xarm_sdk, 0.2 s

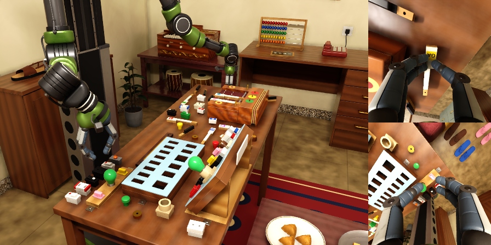R 443 -397 1020, 0 0 -100, -42 -91 0, 24, tips 0 -21 145, 12 20 147, -12 20 147. L 286 683 849, 0 -1 -100, -48 88 0, 6, tips 0 12 146, 12 -11 147, -12 -11 147. Base. Camera 1099 -889 1511, -52 72 -45, 81 58 0
right.set_servo_cartesian([442.9, -396.9, 1019.9, 179.8, 0.1, -25.1])
right.set_gripper_position(160)
right.move_thumb(0.0, -21.0, 145.4)
right.move_index(11.5, 19.9, 146.8)
right.move_middle(-11.5, 19.9, 146.8)
left.set_servo_cartesian([285.7, 682.6, 848.6, -179.7, -0.3, -151.5])
left.set_gripper_position(38)
left.move_thumb(0.0, 12.0, 146.0)
left.move_index(11.5, -10.9, 146.8)
left.move_middle(-11.5, -10.7, 147.4)
base.move(0.0, 0.0, 0.0)

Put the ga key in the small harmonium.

right.set_servo_cartesian([442.7, -397.2, 1019.7, 179.8, 0.1, -25.1])
right.set_gripper_position(164)
right.move_thumb(0.0, -21.3, 145.5)
right.move_index(11.5, 20.2, 146.9)
right.move_middle(-11.5, 20.2, 146.9)
left.set_servo_cartesian([285.7, 682.5, 852.6, -179.8, -0.3, -151.4])
left.set_gripper_position(0)
left.move_thumb(0.0, 3.7, 143.0)
left.move_index(11.5, -5.3, 145.1)
left.move_middle(-11.5, -4.0, 144.7)
base.move(-0.1, -0.1, 0.0)
